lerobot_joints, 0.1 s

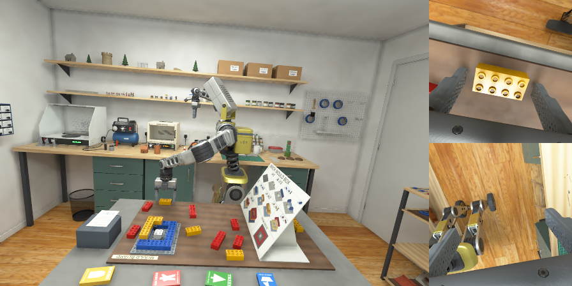R joints 9 126 20 104 -46 105 -156, 297 -358 1283, 0 0 -100, 0 -100 0, 110. L joints 75 66 -104 108 -105 66 -42, 377 308 851, 0 -1 -100, -100 -4 0, 84. Torso joints 467. Base. Camera 157 1318 1379, -3 -98 -18, -100 1 7
{"right_j1.pos": 8.9, "right_j2.pos": 126.5, "right_j3.pos": 20.0, "right_j4.pos": 104.4, "right_j5.pos": -46.0, "right_j6.pos": 104.9, "right_j7.pos": -155.8, "right_grip.pos": 100, "left_j1.pos": 74.9, "left_j2.pos": 65.9, "left_j3.pos": -103.5, "left_j4.pos": 108.4, "left_j5.pos": -105.2, "left_j6.pos": 66.3, "left_j7.pos": -41.6, "left_grip.pos": 76, "t1.pos": 467.3, "forward.pos": 0.0, "left.pos": 0.0, "turn_left.pos": 0.0}

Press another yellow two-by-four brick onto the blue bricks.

{"right_j1.pos": 8.9, "right_j2.pos": 126.5, "right_j3.pos": 19.9, "right_j4.pos": 104.4, "right_j5.pos": -46.0, "right_j6.pos": 104.9, "right_j7.pos": -155.8, "right_grip.pos": 100, "left_j1.pos": 74.5, "left_j2.pos": 65.8, "left_j3.pos": -103.6, "left_j4.pos": 108.2, "left_j5.pos": -105.5, "left_j6.pos": 65.9, "left_j7.pos": -41.5, "left_grip.pos": 76, "t1.pos": 467.3, "forward.pos": -0.1, "left.pos": 0.0, "turn_left.pos": 0.0}
